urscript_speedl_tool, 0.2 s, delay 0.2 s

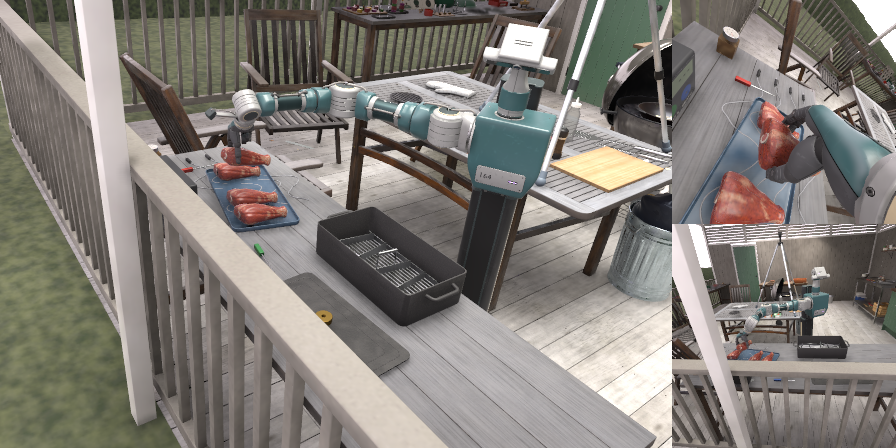R -256 747 1678, 1 100 0, -32 0 95, 69, tips 15 7 126, 24 92 126, 7 90 125, -10 42 56, -22 42 51. Base. Camera 888, 4 50 86, 100 -8 0

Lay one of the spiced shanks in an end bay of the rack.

speedl(in_tool([-0.053, -0.248, -0.021, 0.00, 0.01, -1.12]), a=5)
rq_move(111)
set_thumb([0.002, 0.007, -0.004])
set_index([0.000, -0.007, -0.001])
set_middle([-0.002, -0.005, 0.000])
set_ring([0.000, 0.000, 0.000])
set_little([0.000, 0.000, 0.000])
set_base([0.000, 0.000, 0.00])
